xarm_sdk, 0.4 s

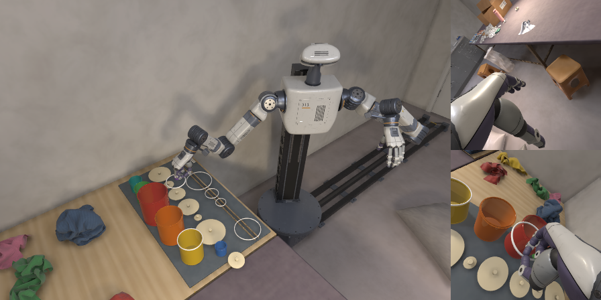R 410 -665 236, 1 1 -100, 51 -86 0, 0, tips 17 38 106, 19 51 108, 7 45 63, -10 42 56, -22 41 51. L 440 251 342, 0 0 -100, -100 0 0, 96, tips 15 12 123, 21 -106 124, 4 -106 125, -13 -107 122, -28 -104 102. Base. Camera 1499 -494 1253, -78 2 -62, 4 100 -2
right.set_servo_cartesian([410.4, -664.7, 236.0, -179.8, -1.0, 30.4])
right.set_gripper_position(0)
right.move_thumb(17.3, 37.6, 106.4)
right.move_index(19.1, 51.2, 108.2)
right.move_middle(6.7, 44.6, 63.3)
right.move_ring(-10.0, 42.2, 56.4)
right.move_little(-21.8, 41.5, 51.0)
left.set_servo_cartesian([440.5, 250.6, 341.8, -180.0, 0.0, -90.0])
left.set_gripper_position(850)
left.move_thumb(15.0, 12.0, 123.1)
left.move_index(21.1, -105.7, 124.2)
left.move_middle(4.0, -106.2, 125.3)
left.move_ring(-12.6, -106.9, 121.5)
left.move_little(-28.2, -104.4, 102.2)
base.move(0.0, 0.0, 0.0)

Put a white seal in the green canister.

right.set_servo_cartesian([381.1, -745.1, 297.6, -180.0, -1.3, 25.0])
right.move_thumb(18.1, 41.8, 104.1)
right.move_index(19.9, 47.1, 105.5)
right.move_middle(6.7, 44.6, 63.2)
right.move_ring(-10.2, 42.4, 56.3)
right.move_little(-21.4, 41.5, 50.9)
left.set_servo_cartesian([440.5, 250.5, 341.8, -180.0, 0.0, -90.0])
